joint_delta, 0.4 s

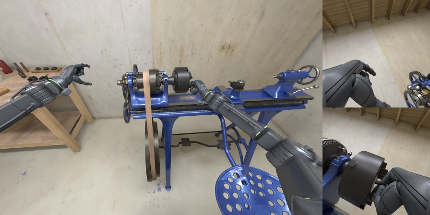R joints 50 46 -52 83 1 -7 78, 705 -218 116, 68 44 -58, 65 1 76, 0, tips 18 37 68, 15 39 104, 5 37 62, -8 33 56, -19 33 50. L joints 73 65 -72 89 15 1 86, 675 298 233, 69 -49 -54, -61 0 -79, 48, tips 12 2 104, 13 -81 105, 5 -37 62, -9 -34 56, -18 -33 50. Torso joints 753. Camera 132 -7 492, 74 -6 -67, -8 -100 0

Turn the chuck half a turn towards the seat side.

R580636392622618447523501t500501500i498511502m500500500r500500500l500500500 L496505506508500498499499t500499500i500500500m500500500r500500500l500500500
